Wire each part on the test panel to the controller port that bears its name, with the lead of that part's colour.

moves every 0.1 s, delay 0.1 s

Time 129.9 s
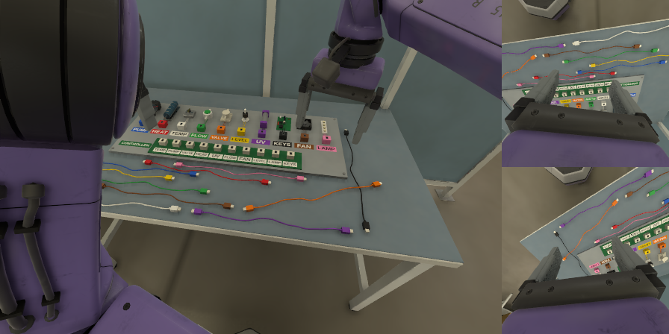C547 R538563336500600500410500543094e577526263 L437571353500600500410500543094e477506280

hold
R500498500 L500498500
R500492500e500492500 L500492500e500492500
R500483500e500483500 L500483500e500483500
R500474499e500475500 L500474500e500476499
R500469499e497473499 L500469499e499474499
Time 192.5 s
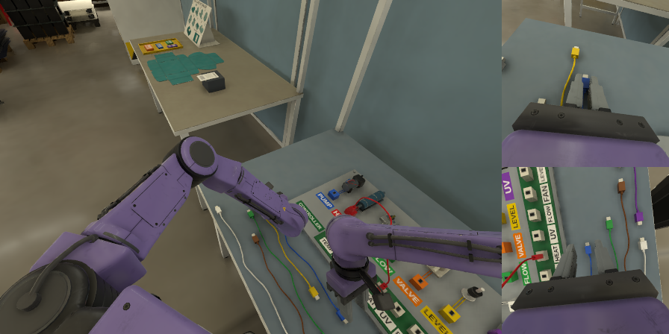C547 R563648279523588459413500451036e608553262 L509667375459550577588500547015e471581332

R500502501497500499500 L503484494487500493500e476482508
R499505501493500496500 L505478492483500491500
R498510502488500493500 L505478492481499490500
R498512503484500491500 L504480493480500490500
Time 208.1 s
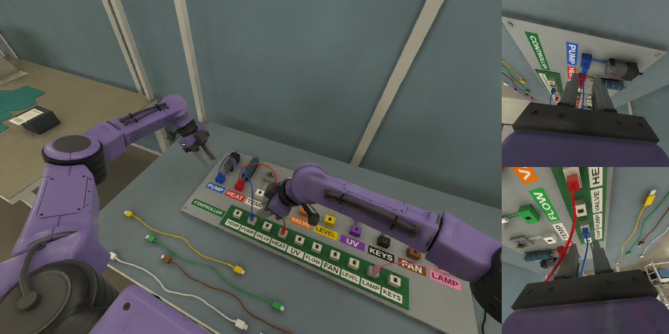C547 R511639342455587521457500409028e596578273 L465642394545587479542500591028e416576327

R500437498494500488500e481454507 L498446501504500509500
R500440489492502486500e479452504 L501445499505500511500
R503446477491505485500e482449498 L504446496506501513500
R508460459490509486500e494454491 L508450491507504513500
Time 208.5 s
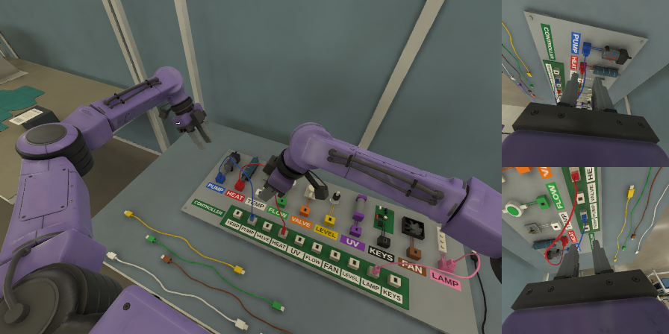C547 R512617340468593515457500410028e591561275 L464622394536592483542500591028e414567325

R512475449491512488500 L510457486508507513500
R512489453493511491500 L510471485506508510500
R510497465495508494500 L508483487504507507500
R507501474497506496500 L506492490502505504500
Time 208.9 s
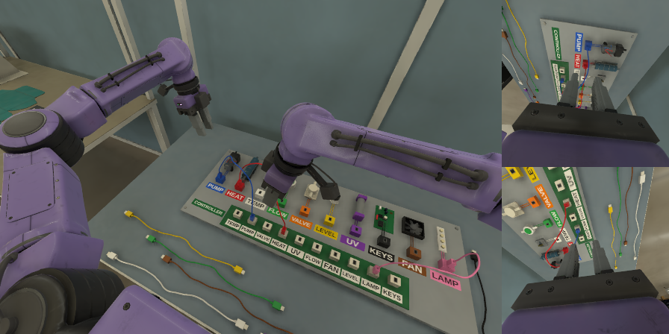C547 R515605325484598509446499416028e591546270 L467606390521597490548498588028e413560324

R506502478497505498500 L505496492502505503500
R505502478497505498500 L505496491502505503500
R507501476497506498500e508493492 L506495489503506503500
R510503463496509496500e511489487 L509494482504510504500
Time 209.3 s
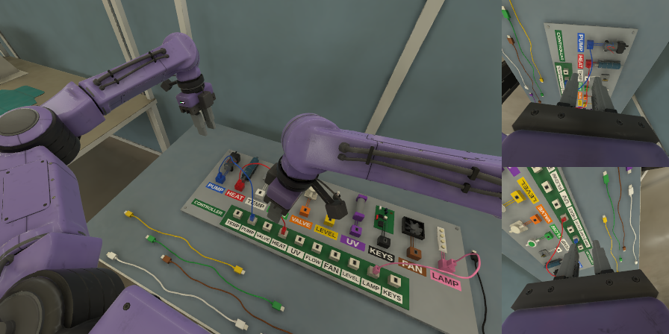C547 R518605316488599506440498420028e594541266 L469604387515599492554498584028e413559323

R514506449496512495500e515484480 L512495476505514505500
R516509439495514495500e516481475 L515498470506516506500
R516509438495514495500e515481475 L516500469506516506500
R513508450495511497500 L513501475504514505500
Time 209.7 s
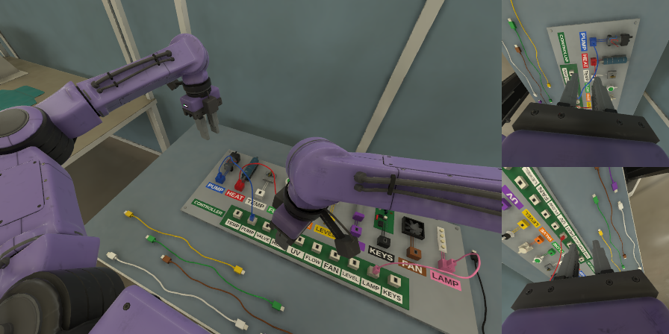C547 R522607300494600503430498429028e599536260 L473602379508600496566497575028e410558321

R509506464496508497500 L509501483502510503500
R506505476497506498500 L506502489501507502500
R506504479498505498500 L505502491502506502500
R506504479498505499500 L505501490502506502500
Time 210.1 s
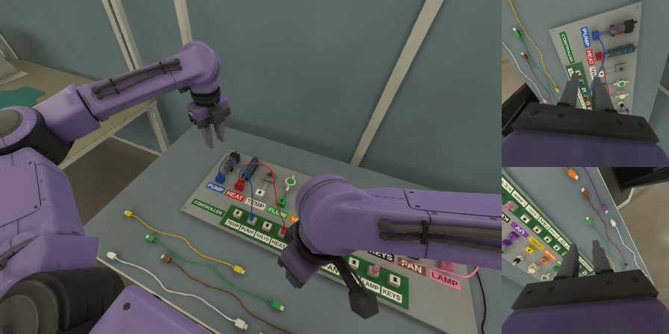C547 R526610286498600500422498438028e602532254 L477602372503600500576498565028e409558321

R506504475498505498500 L506500487502507502500
R509505464497508497500e505493487 L509501481503510503500
R513507454496511496500e508491482 L512502477504513504500
R518508458496512496500 L512503476504513504500
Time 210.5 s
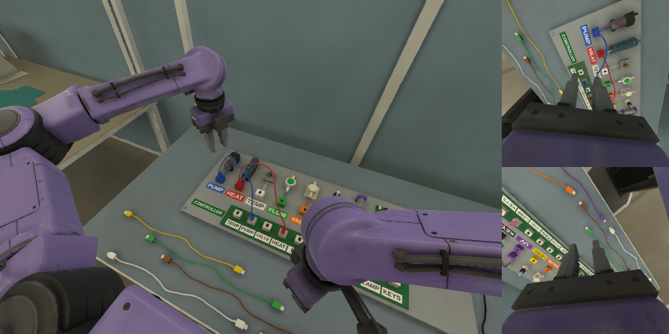C547 R529611276500600497418499443028e603529250 L479603367500600503582498557028e409557320

R521508470496511497500 L511501479503511504500
R516505485 L507501487502507502500
hold
L500501500500501500500
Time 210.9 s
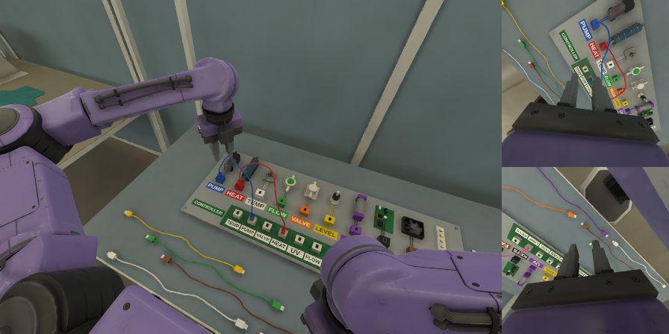C547 R535614265503600493411500455028e607527244 L483603360496600508589500545028e409557321

hold
hold
hold
B500500506
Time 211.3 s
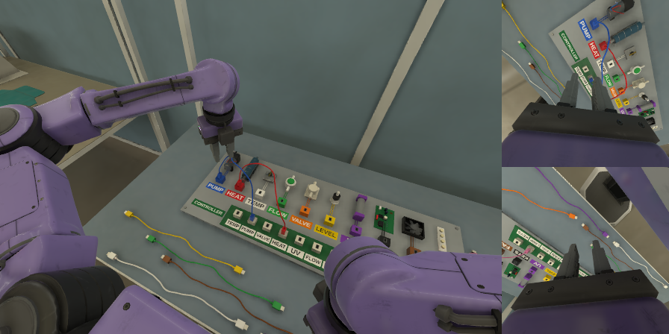C547 R536614264503600492411500455028e608527243 L483604360496600508590500544028e410557320

B500500517
B500500530
L498500500 B500500542
L498500500 B500500553
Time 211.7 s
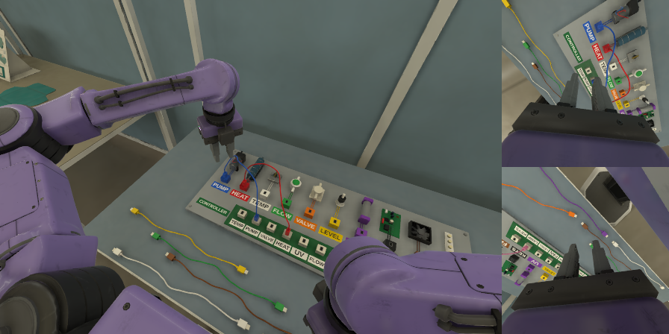C547 R536614264503600493411500455028e607527243 L483604360496600508590500544028e409557321

R499500500 L498500499 B500500561
B500500568
B500500573
L499500500 B500500577
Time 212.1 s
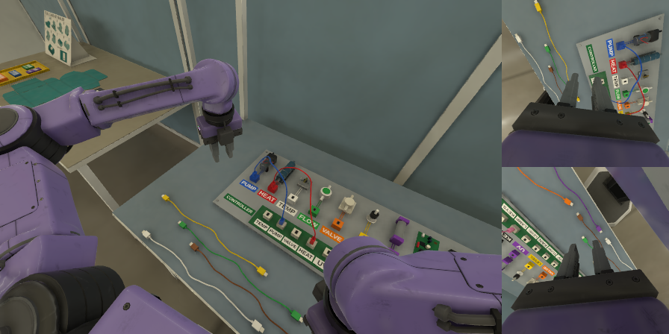C547 R536614264503600492411500455028e607527243 L483604360496600508590500544028e409557320

B500500578
R500500500 B500500578
B500500575
B500500571
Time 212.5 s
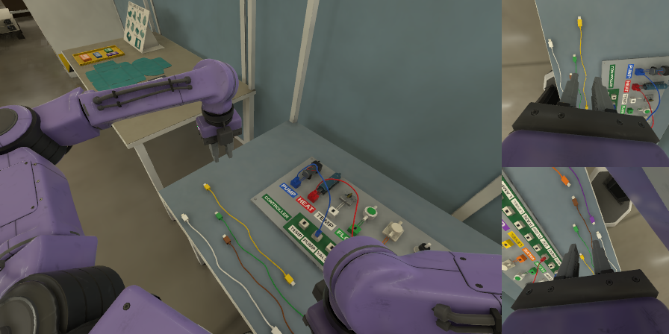C547 R536614264503600492411500455028e607527243 L483604360496600508590500544028e409557320

B500500564
B500500556
B500500545
B500500534
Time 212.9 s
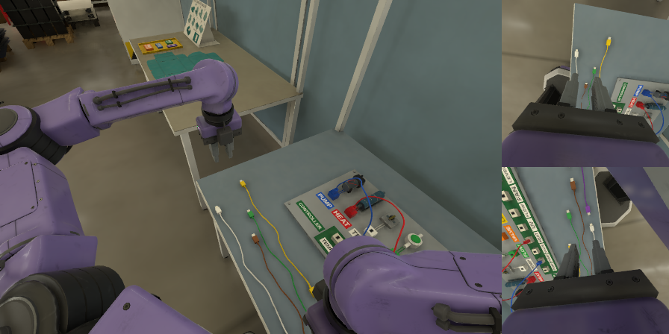C547 R536614265503600492411500455028e608527244 L483604360496600508590500544028e409557320

L502499500 B500500523
B500500511
R501500499 L503500500
hold
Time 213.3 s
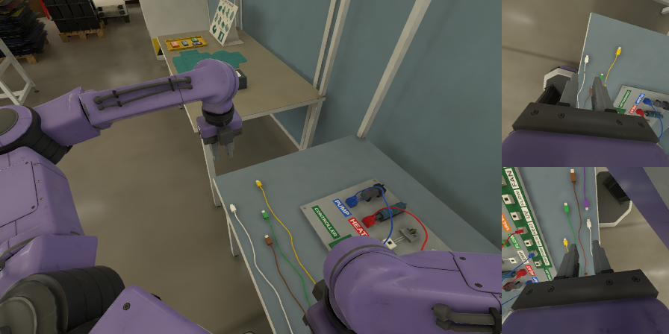C547 R536614265503600492411500455028e608527244 L483604360496600508590500544028e409557320

hold
hold
hold
R499506499498500499508 L501509499505500502508
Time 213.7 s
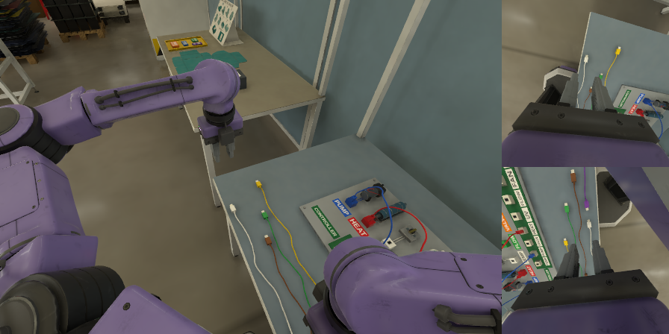C547 R536614264503600493411500455028e607527243 L483604360496600508590500544028e409557321

R499512498496500498500 L502518499510500505500
R499518497493500497500 L503528498515500507500
R498520497492501496500 L503532499517500508500
R498523496491501496500 L503534498518501508500
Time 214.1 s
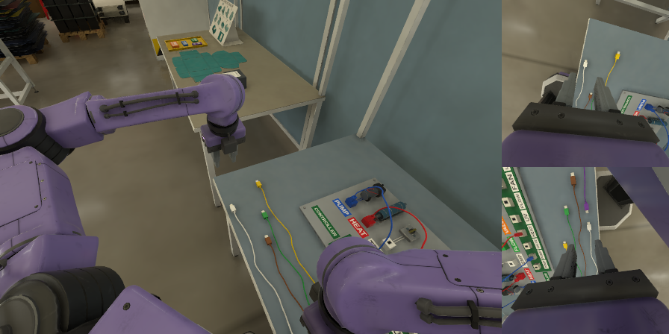C547 R536618264506599488411500455036e605528247 L484609360491598518590500545036e410558321

R498525495491501496500e485512526 L503535498519501509500
R498527496491500496500e485515527 L503536498519501509500e515509511
R498528496491500495500e484517527 L503538498519500509500e519511514
R498529497491501495500 L503540498519500508500
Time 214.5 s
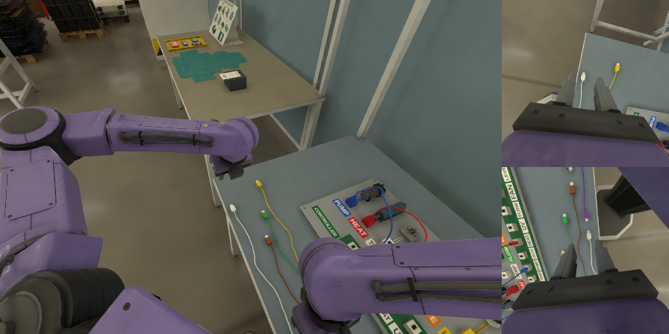C547 R535627262511597477410499456036e599532257 L485622359480590540590500544036e414560324

R498530497492501496500 L503542498519501508500
R499529497492501496500 L503544498519501509500
R499528498493500497500 L503546498519501509500e542519517
R499525499494500497500e489521518 L502548498519500509500e546526515
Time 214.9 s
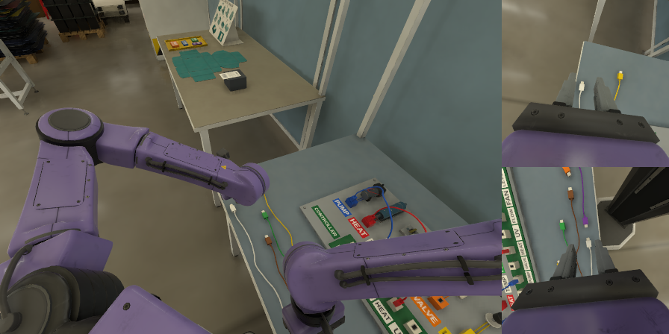C547 R534637261516593466410500457036e593538265 L486637358471575559590500544036e424564330

R499522499495500498500e495515511 L502549498518501508500e547531511
R499519499496500498500e493518510 L502544498516501507500e543531507
R499515499497500498500 L502534499513501505500
R500509499498500499500 L501521499508500503500
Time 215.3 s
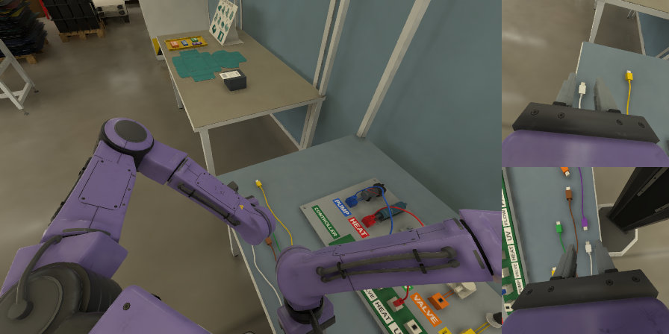C547 R534645261519589460410500457036e588544271 L487654358464556574590501543036e441573334

R500504499
hold
hold
R500500500
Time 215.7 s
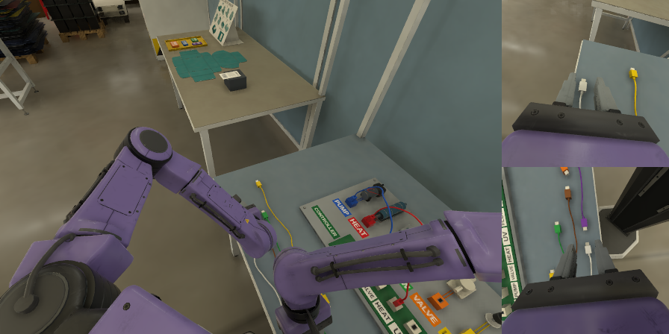C547 R534648261520588458410500457036e587547272 L487660358463550578590500543036e447578335

hold
hold
L498507502500501500490
L497514504
L497517504
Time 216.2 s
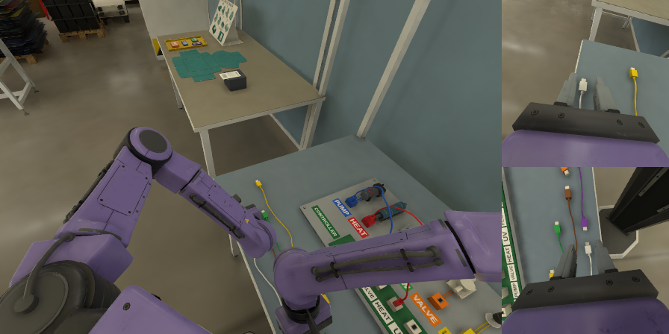C547 R534648261520589458410500457036e587547272 L487660358463550578590500543026e446578335

L498516503
L499511502
L500508501e500507499
hold
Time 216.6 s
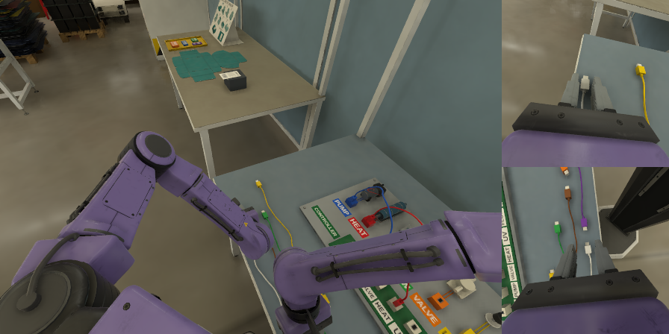C547 R534648261520589458410500457036e588547272 L486666359463550578591500543026e448581335

hold
hold
hold
L499501500499500500474
